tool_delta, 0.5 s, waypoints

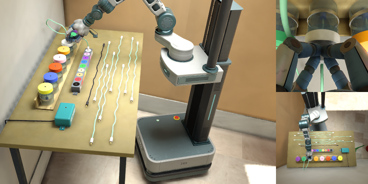R -362 923 1702, -67 74 9, -60 -45 -66, 9, tips 0 -11 154, 8 0 153, 0 17 157, -17 0 157. Base. Camera 1049, 4 61 79, 100 -6 0

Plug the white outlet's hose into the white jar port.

R492508499513516501521t500487503i516500504m500508501r491500501 B500500500
